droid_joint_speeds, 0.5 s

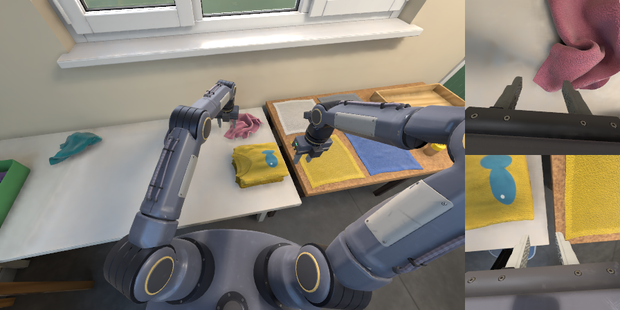R joints 3 20 4 108 -26 56 4, 425 -240 170, -1 0 -100, 22 -98 0, 39. L joints -18 77 -19 36 -2 68 12, 686 63 71, 10 0 -100, -2 -100 0, 62. Torso joints 525. Base. Head 3 55. Camera 46 3 728, 57 3 -82, 5 -100 0

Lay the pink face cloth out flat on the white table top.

[0.00, 0.00, 0.00, 0.00, 0.00, 0.00, 0.00, 0.64, 0.05, -0.02, 0.12, 0.03, -0.07, 0.00, -0.61, 0.40, 0.000, 0.000, 0.000, 0.000, 0.00, 0.00]
